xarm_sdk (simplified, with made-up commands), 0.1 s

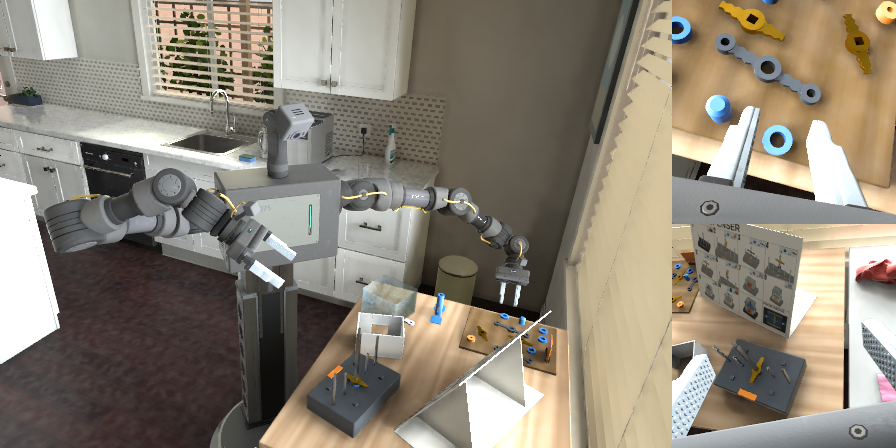R 506 -120 490, 41 71 -58, 86 -50 0, 110. L 314 773 76, 52 -44 -73, -65 -76 0, 37. Base. Camera 1372 -379 1016, -83 36 -42, 38 92 4
right.set_servo_cartesian([506.4, -119.8, 489.6, -180.0, -54.9, 59.8])
right.set_gripper_position(850)
left.set_servo_cartesian([314.2, 773.2, 76.1, -179.6, -42.9, -41.1])
left.set_gripper_position(283)
base.move(0.0, 0.0, 0.0)

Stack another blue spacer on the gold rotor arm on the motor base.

left.set_servo_cartesian([315.6, 770.0, 63.9, -179.6, -42.9, -41.1])
